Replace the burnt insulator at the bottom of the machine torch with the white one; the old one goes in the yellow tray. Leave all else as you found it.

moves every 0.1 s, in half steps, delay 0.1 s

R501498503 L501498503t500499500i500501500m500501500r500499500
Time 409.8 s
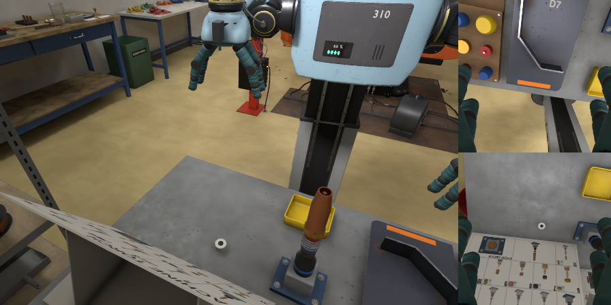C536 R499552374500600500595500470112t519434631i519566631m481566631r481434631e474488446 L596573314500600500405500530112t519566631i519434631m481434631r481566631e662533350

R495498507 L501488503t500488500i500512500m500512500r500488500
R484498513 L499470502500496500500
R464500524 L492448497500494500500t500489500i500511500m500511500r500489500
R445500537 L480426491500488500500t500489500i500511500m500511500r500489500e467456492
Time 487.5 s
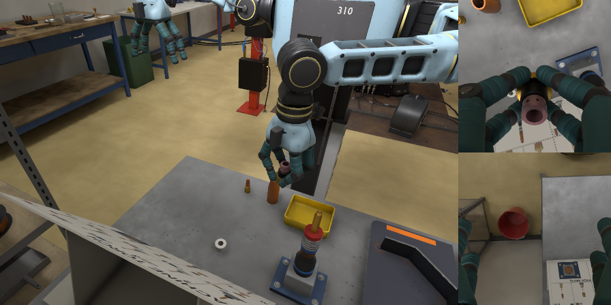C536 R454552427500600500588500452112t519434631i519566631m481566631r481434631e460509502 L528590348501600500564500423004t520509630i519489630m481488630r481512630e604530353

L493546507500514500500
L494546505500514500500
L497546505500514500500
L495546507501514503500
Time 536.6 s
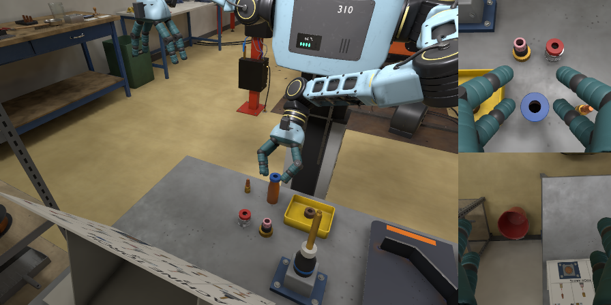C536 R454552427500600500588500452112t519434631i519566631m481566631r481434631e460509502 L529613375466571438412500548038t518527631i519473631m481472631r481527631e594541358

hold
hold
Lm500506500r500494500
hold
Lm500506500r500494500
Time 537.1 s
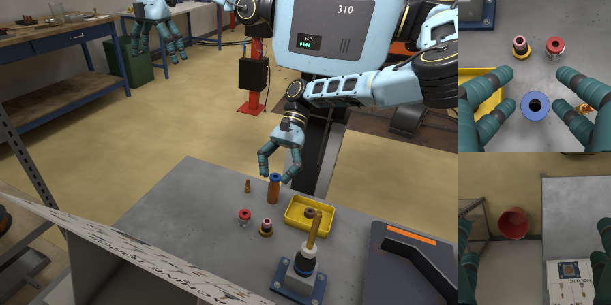C536 R454552427500600500588500452112t519434631i519566631m481566631r481434631e460509502 L529613375466571438412500548038t518527631i519473631m481476631r481524631e594541358

Lm500506500r500494500
Lm500506500r500495500
Lm500507499r500494500
Lm500508499r500494500
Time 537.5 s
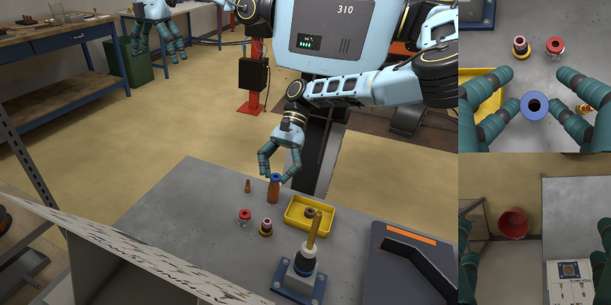C536 R454552427500600500588500452112t519434631i519566631m481566631r481434631e460509502 L530613376466571438412500548038t518527631i519473631m481479632r481521632e594541358

Lm500509498r500493499
Lm500510497r500491498
Lr500490497
Lm500510497
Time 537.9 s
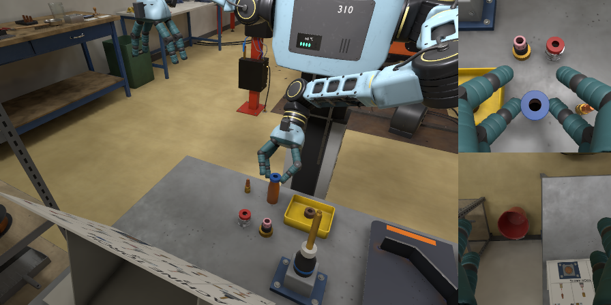C536 R454552427500600500588500452112t519434631i519566631m481566631r481434631e460509502 L530613376466571438412500548038t518527631i519473631m481481632r481521632e594541358

hold
hold
L502484501
L503466499
L502440497
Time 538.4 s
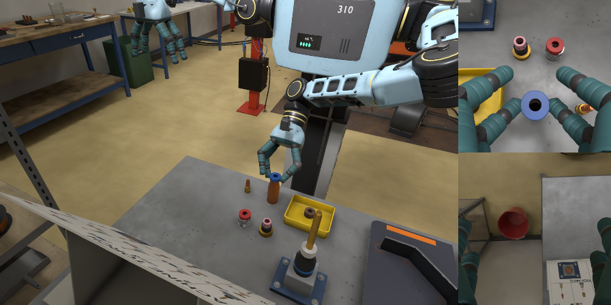C536 R454552427500600500588500452112t519434631i519566631m481566631r481434631e460509502 L529611376466571438412500548038t518527631i519473631m481481632r481521632e594540357

L504420488
L504398469
L509384445
L511380420
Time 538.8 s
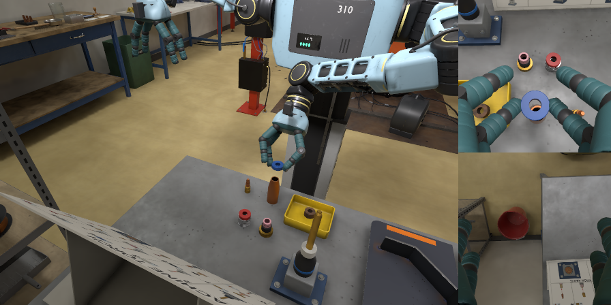C536 R454552427501600500588500452112t519434631i519566631m481566631r481434631e460509502 L530599373466571438413500548038t518527631i519473631m481481632r481521632e597535356

L514384403
L514394388
L514404378
L516420368e585458500
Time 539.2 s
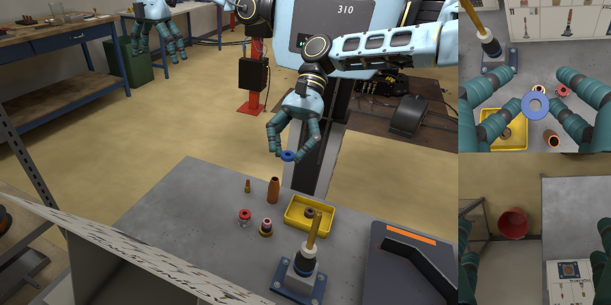C536 R454552427501600500588500452112t519434631i519566631m481566631r481434631e460509502 L531581357466571439413500548038t518527631i519473631m481481632r481521632e611524352

L516434360e579474501
L520454356e568486503
L520474356
L519494367
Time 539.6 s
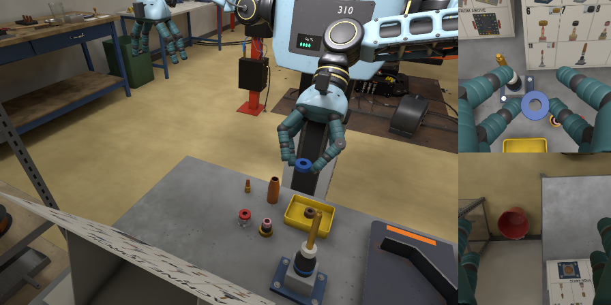C536 R454552427500600500588500452112t519434631i519566631m481566631r481434631e460509502 L533571332466571439412500548038t518527631i519473631m481481632r481521632e626518352

L517508388
L512520423
L508526457
L505522482
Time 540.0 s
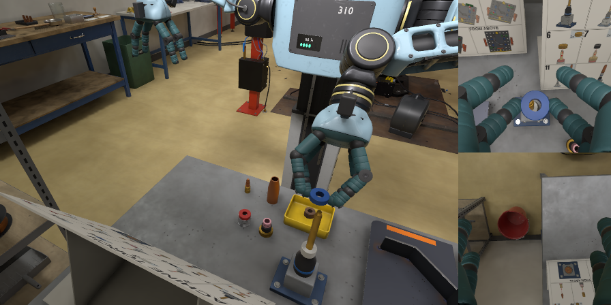C536 R454552427500600500588500452112t519434631i519566631m481566631r481434631e460509502 L535573317466571439412500548038t518527631i519473631m481481632r481521632e629520352

hold
hold
L503502502
hold
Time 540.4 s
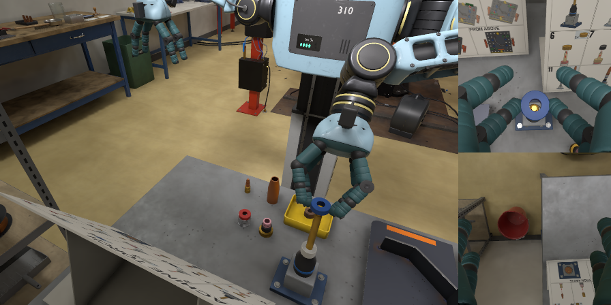C536 R454552427500600500588500452112t519434631i519566631m481566631r481434631e460509502 L535575316466571438412500548038t518527631i519473631m481481632r481521632e629522352

hold
L503504502
L505508503
L505514503
L503518502
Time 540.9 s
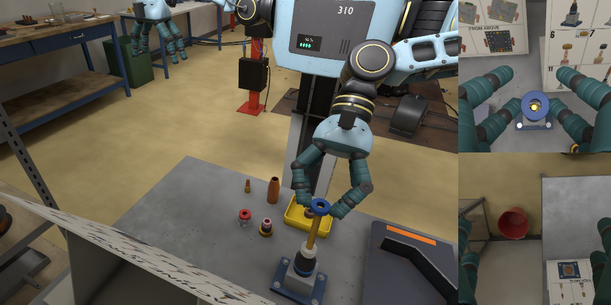C536 R454552427500600500588500452112t519434631i519566631m481566631r481434631e460509502 L535576316466571438412500548038t518527631i519473631m481481632r481521632e629522352

L503522502
L502526501
L503538502
L503550502
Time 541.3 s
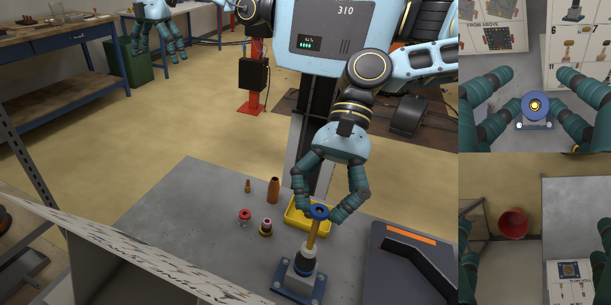C536 R454552427500600500588500452112t519434631i519566631m481566631r481434631e460509502 L535580316466571438412500548038t518527631i519473631m481481632r481521632e629524351

L503562502
L503568502
L502570501e485530497
L502570501e482530497
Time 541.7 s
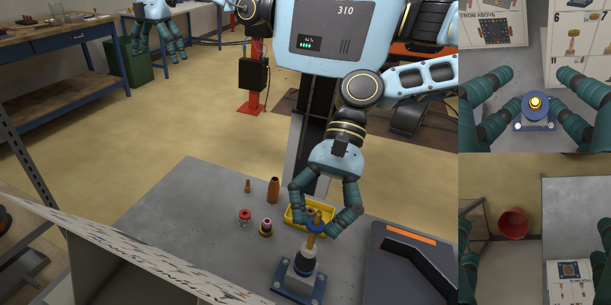C536 R454552427500600500588500452112t519434631i519566631m481566631r481434631e460509502 L535588316466571438412500548038t518527631i519473631m481481632r481521632e628528351

L503562502e487524498
L503550502
L503530502
hold
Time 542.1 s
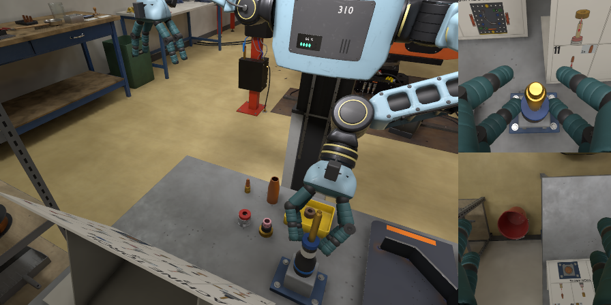C536 R454552427500600500588500452112t519434631i519566631m481566631r481434631e460509502 L535599316466571438412500548038t518527631i519473631m481481632r481521632e626532351

hold
hold
Lm500502499r500497499
Lm500501500r500499500
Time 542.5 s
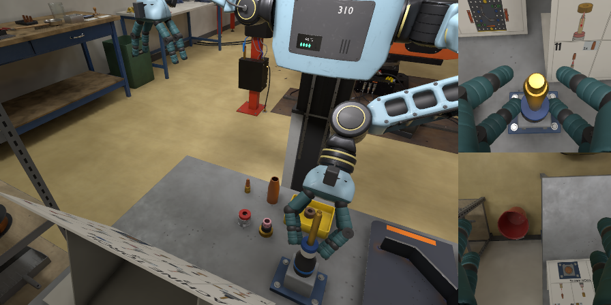C536 R454552427500600500588500452112t519434631i519566631m481566631r481434631e460509502 L535600316466571438412500548038t518527631i519473631m481481632r481521632e626533351

Lt500501500i500499500m500499500r500501500
Lt500499500i500501500r500501500
Lt500498500i500502500
hold
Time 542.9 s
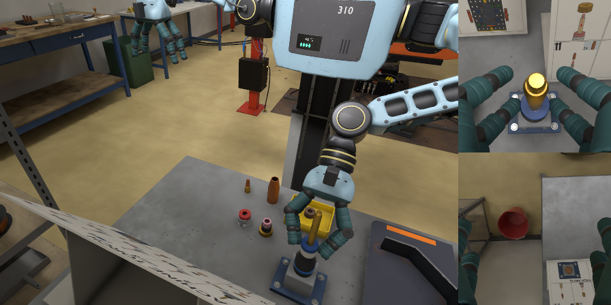C536 R454552427500600500588500452112t519434631i519566631m481566631r481434631e460509502 L535601316466571438412500548038t518527631i519473631m481479632r481522633e626533351

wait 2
L503498502
L512498518
L523498540
L531498568500498500500
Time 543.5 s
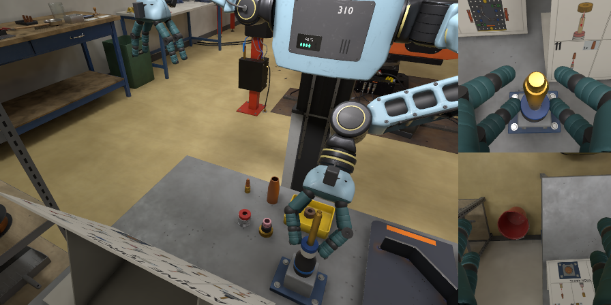C536 R454552427500600500588500452112t519434631i519566631m481566631r481434631e460509502 L536600318466571438412500548035t518526631i519475631m481479632r481522633e627533351

L528494590504490498500m500496499r500504499
L497486603513470495500m500494499r500505499
L459478608526444491500m500495499r500504499
L421472603537422489500r500501499e329502515
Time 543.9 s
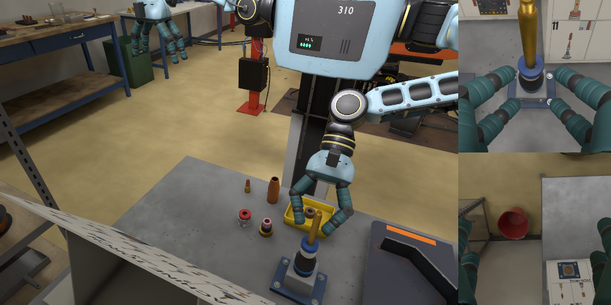C536 R455552427500600500588500452112t519434631i519566631m481566631r481434631e460509502 L539600329469572438410500544034t518525631i519475631m481477631r481525632e627533351

L400472599546408490500
L392476593551402497500
L398486587551402504500m500501500
L410512577550402513500
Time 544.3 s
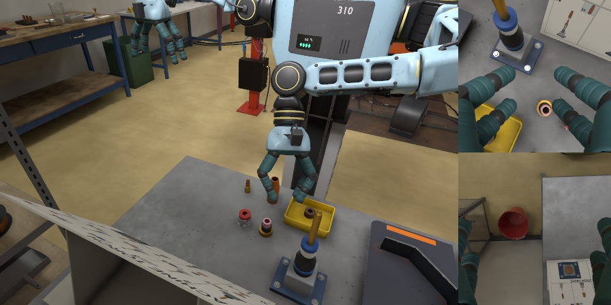C536 R454552427500600500588500452112t519434631i519566631m481566631r481434631e460509502 L526596344500586449400499499034t518525631i519475631m481474631r481526631e600535355

L426544565548400519500
L445582547543400525500
L462606530538402529500
L480616515530414531500
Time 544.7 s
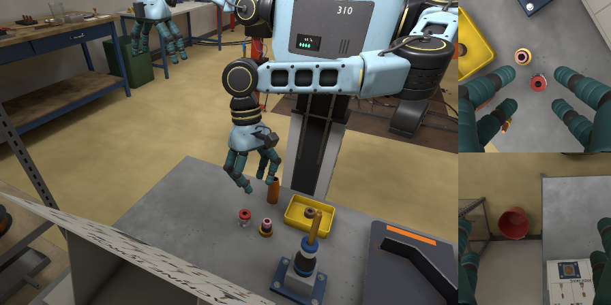C536 R454552427500600500588500452112t519434631i519566631m481566631r481434631e460509502 L512603357513598482420500440034t518525631i519475631m481475631r481526631e581545366

L493610507524428529500
L502588501516448523500
L504564498507466517500
L504538498502482511500
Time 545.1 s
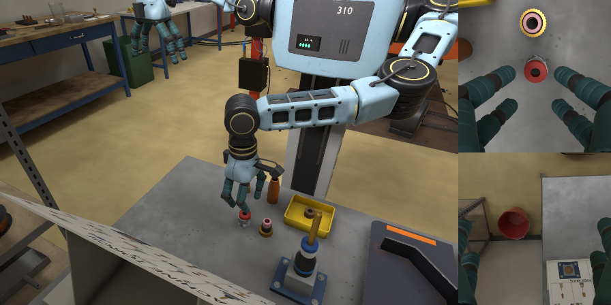C536 R454552427500600500588500452112t519434631i519566631m481566631r481434631e460509502 L510619359505600499446501416034t518525631i519475631m481475631r481526631e583553367

hold
hold
hold
L504498501500500500500
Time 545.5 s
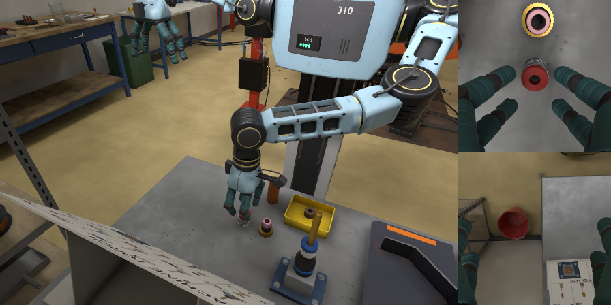C536 R454552427500600500588500452112t519434631i519566631m481566631r481434631e460509502 L509624358500600500453500412034t518525631i519475631m481475631r481526631e585555367

hold
hold
L504512501t500495500i500504500m500505500r500495500
L504526501
L504538501t500499500i500502500m500502500r500498500
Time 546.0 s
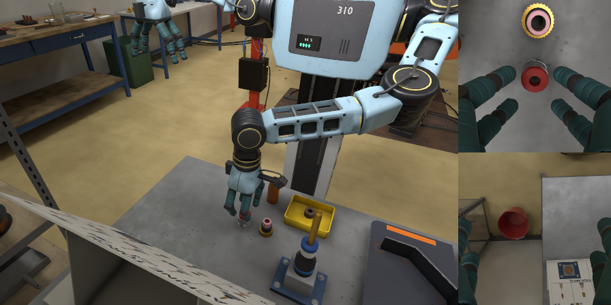C536 R454552427500600500588500452112t519434631i519566631m481566631r481434631e460509502 L510625358500600500453500412029t518522631i519477631m481478631r481523631e585556367

L504542501t500494499i500510498m500509498r500490498
L503540502t500497499i500504499m500504499r500496499
L503534502t500491497i500511496m500512496r500488496
L502520501t500502501i500497501m500497501r500503501
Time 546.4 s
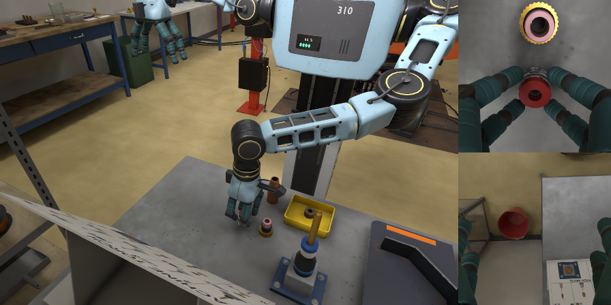C536 R454552427500600500588500452112t519434631i519566631m481566631r481434631e460509502 L510631358501600500453500412019t518518630i519483630m481483630r481517630e584558369

hold
Lm500493503r500507503
L504500501m500496501r500504501
hold
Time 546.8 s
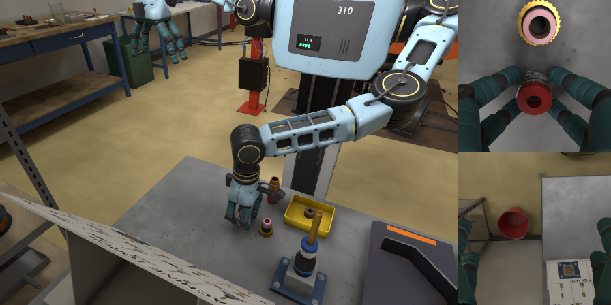C536 R454552427500600500588500452112t519434631i519566631m481566631r481434631e460509502 L510633358500600500453500412024t518520631i519480631m481480631r481520631e583559370

hold
Lt500494500i500504500m500505500r500495500
hold
Lt500494500i500504500r500495500
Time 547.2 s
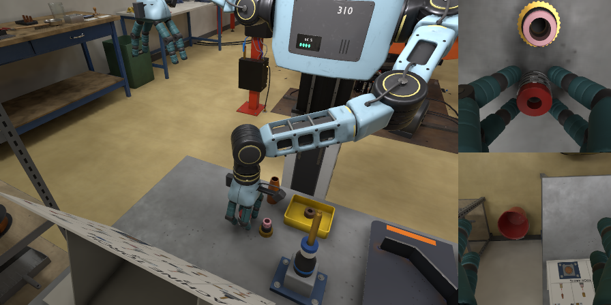C536 R454552427500600500588500452112t519434631i519566631m481566631r481434631e460509502 L510633358500600500453500412018t518516631i519482631m481482631r481518631e583559370

Lt500495500i500504500m500505500r500495500
Li500504500m500505500r500495500
Li500504500
Lt500495498i500505498m500506498r500494498
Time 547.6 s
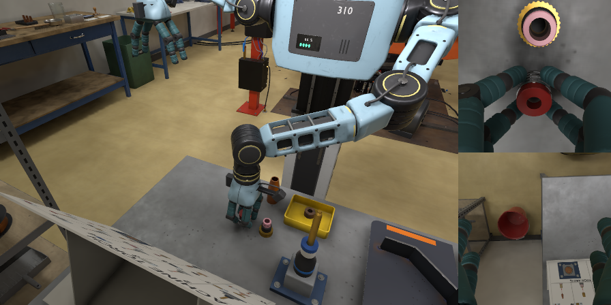C536 R454552427500600500588500452112t519434631i519566631m481566631r481434631e460509502 L510633358500600500453500412011t518513632i519485631m481486631r481514631e583559370

Lt500491496i500512495m500513494r500487494
Lt500489494i500514493m500516492r500484492
L502496501t500492496i500512495m500513494r500488494
L502488501t500491496i500513494m500515493r500487494
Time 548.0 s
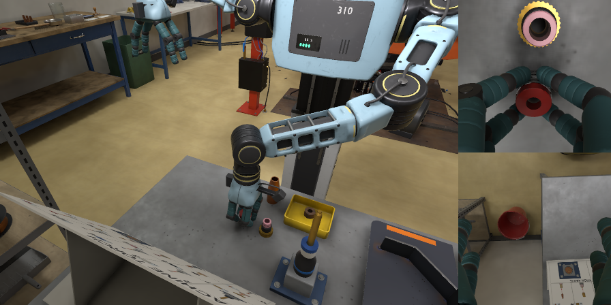C536 R454552427500600500588500452112t519434631i519566631m481566631r481434631e460509502 L510633358500600500453500412003t519509630i519489629m481489630r481510629e583559370

L502476501t499489496i500516493m500517492r500485493
L503460502i500517493m500518492r500484493
L504444501i500517492
L507432497t499489495r500484492
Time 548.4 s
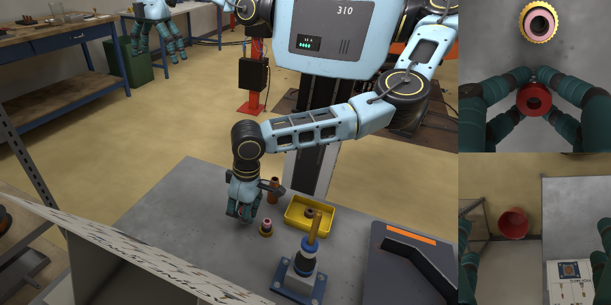C536 R454552427500600500588500452112t519434631i519566631m481566631r481434631e460509502 L510630358500600500453500412002t519508630i519490630m481491630r481509629e584558369

L507428493t499491496i500513494m500513494r500487494
L508426491t499494497i500509496m500509496r500491496
L511428488t499496499i500506498m500506498r500494498
L514428487t499497499i500504498m500504498r500496498
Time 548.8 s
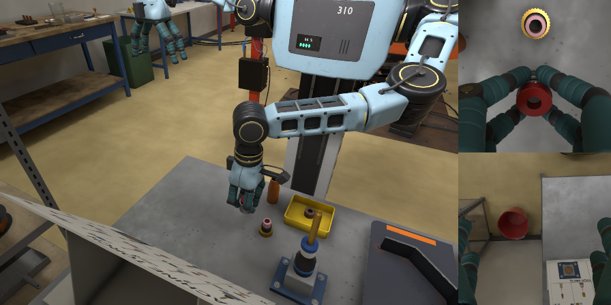C536 R454552427501600500588500452112t519434631i519566631m481566631r481434631e460509502 L510619357500600500453500411003t520508630i519489630m481490630r481509630e586554365

L515430486t499498499i500503499m500504498r500497499
L514428483t499498499i500502499m500502499r500498499
L514428483t499499499i500501499m500502499r500499499
L515430481i500502499r500498499
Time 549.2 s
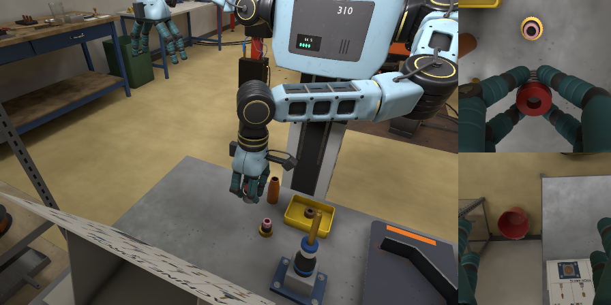C536 R454552427500600500588500452112t519434631i519566631m481566631r481434631e460509502 L512606354500600500453500412005t519509630i519488630m481489630r481510630e589548362

L517430483t499497499i500505498m500505498r500496498
L519432479t499494498i500509497m500509496r500491497
L519432479t499490496i500515494m500515493r500486494
L519432476
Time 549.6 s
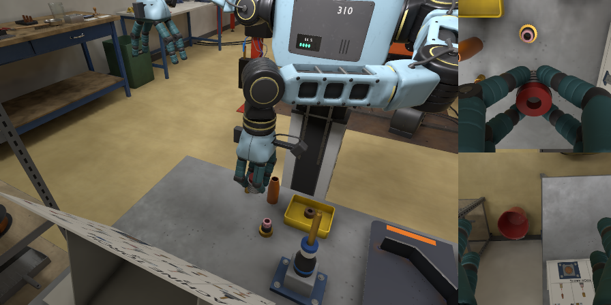C536 R454552427501600500588500452112t519434631i519566631m481566631r481434631e460509502 L514596351500600500453500411004t519509630i519489630m481490630r481510630e591544360

L520432475t499493497i500511495m500512495r500489495
L520434475t499494498i500509497m500509497r500492497
L523436474t499496499i500506498m500506498r500494498
L525440471t499497499i500504499m500504498r500496499
